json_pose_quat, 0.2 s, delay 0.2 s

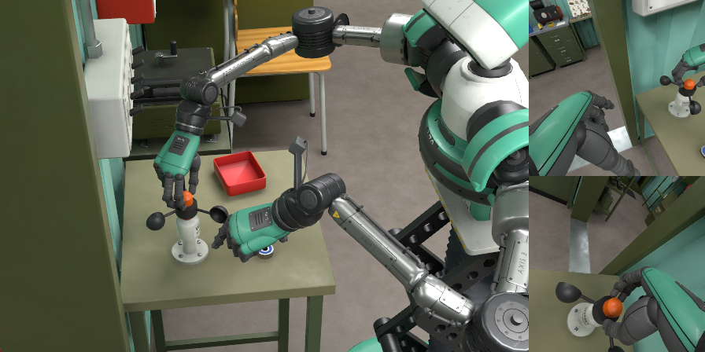R 587 -109 157, -1 -1 -100, 57 82 -2, 35, tips 15 21 124, 24 72 125, 6 72 125, -10 40 59, -22 40 53. L 483 150 257, -1 -41 -91, -100 0 1, 72, tips 15 12 123, 15 -106 124, 6 -44 74, -10 -40 67, -21 -39 60. Base. Camera 588 1137 1176, -10 -78 -62, -99 14 0
{"right": {"position": [0.587, -0.109, 0.157], "rotation": [0.003, -0.300, -0.954, 0.007], "gripper": 0.035, "thumb": [0.015, 0.021, 0.124], "index": [0.024, 0.072, 0.125], "middle": [0.006, 0.072, 0.125], "ring": [-0.010, 0.040, 0.059], "little": [-0.022, 0.040, 0.053]}, "left": {"position": [0.483, 0.150, 0.257], "rotation": [0.155, 0.692, -0.690, 0.146], "gripper": 0.072, "thumb": [0.015, 0.012, 0.123], "index": [0.015, -0.106, 0.124], "middle": [0.006, -0.044, 0.074], "ring": [-0.010, -0.040, 0.067], "little": [-0.021, -0.039, 0.060]}, "base": [0.000, 0.000, 0.000]}

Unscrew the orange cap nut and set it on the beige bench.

{"right": {"position": [0.586, -0.108, 0.158], "rotation": [0.003, -0.640, -0.769, 0.005], "gripper": 0.037, "middle": [0.006, 0.073, 0.125], "ring": [-0.010, 0.040, 0.062], "little": [-0.021, 0.039, 0.058]}, "left": {"position": [0.483, 0.151, 0.256], "ring": [-0.010, -0.040, 0.066]}}
